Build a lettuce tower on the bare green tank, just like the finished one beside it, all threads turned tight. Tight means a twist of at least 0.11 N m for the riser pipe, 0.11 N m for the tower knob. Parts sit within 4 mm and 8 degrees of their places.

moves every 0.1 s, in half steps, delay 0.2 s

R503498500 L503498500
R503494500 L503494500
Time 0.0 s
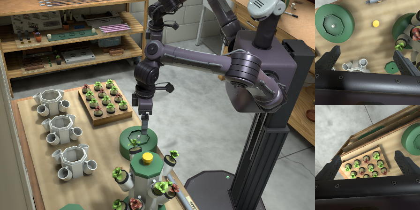C539 R511701595500600500508500400110e568628645 L503710484500600500509500400110e575631461

R503484500e495486496 L503484500e493488505
R503470500e495470496 L503470500e493472505
R504458499e497460495 L503458500e493462505
R504448499e497456492 L504448499e496458508
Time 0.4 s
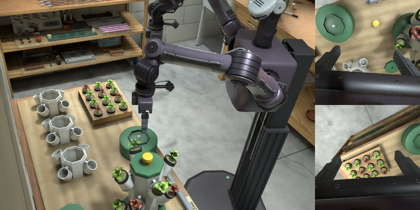C539 R511697595500600500508500400110e568624644 L503706484500600500508500400110e575627461

R503448500e497456492 L503448500e496458508
R503458500e495460493 L503456500e495460506
R501462502e495462496 L503462500e493464505
R501462502e495462496 L503462500e493464505
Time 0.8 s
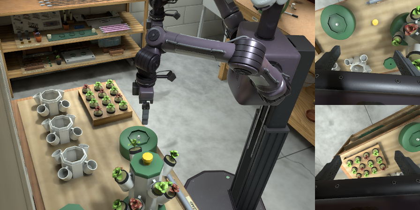C539 R512687595500600500508500400110e568615644 L503695484500600500508500400110e575618462

R503460500e495460496 L503460500e493462505
R504458499e497458495 L503458500e493460505
R503458500e494460495 L504458499e493462505
R503460500e494462495 L504460499e493464505
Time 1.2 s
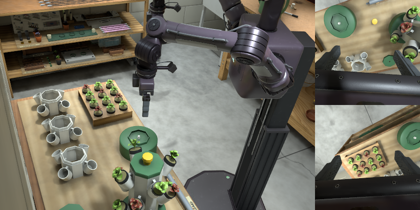C539 R511678595500600500508500400110e568606644 L503686484500600500508500400110e575609462

R502468499e493466497 L503468500e492466503
R503482500e492476499 L503482500e491476501
L503496500
R503500500
